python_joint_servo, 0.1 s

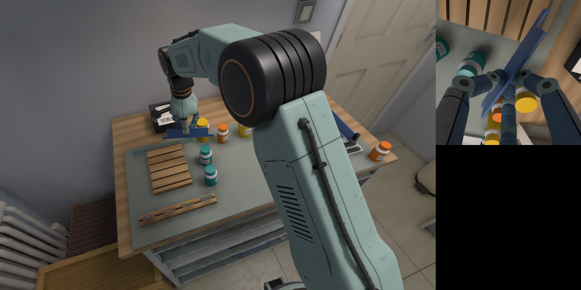R joints -12 35 74 -2 63 26, 567 117 994, 0 0 -100, 97 -24 0, 1, tips 0 -11 146, 6 4 146, -6 4 146. Torso joints 272. Base. Head -19 50. Camera 46 185 1518, 61 -21 -76, -32 -95 0
arm.servo_j([-0.202, 0.604, 1.300, -0.027, 1.103, 0.454])
arm.gripper.move(0.001)
arm.move_thumb(0.000, -0.011, 0.146)
arm.move_index(0.006, 0.004, 0.146)
arm.move_middle(-0.006, 0.004, 0.146)
torso.move(0.272)
base.move(0.000, 0.000, 0.000)
head.move(-0.330, 0.866)

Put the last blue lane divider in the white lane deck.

arm.servo_j([-0.115, 0.543, 1.369, -0.008, 1.099, 0.547])
arm.gripper.move(0.000)
arm.move_thumb(0.000, 0.000, 0.141)
arm.move_index(-0.006, -0.003, 0.138)
arm.move_middle(0.006, -0.004, 0.138)
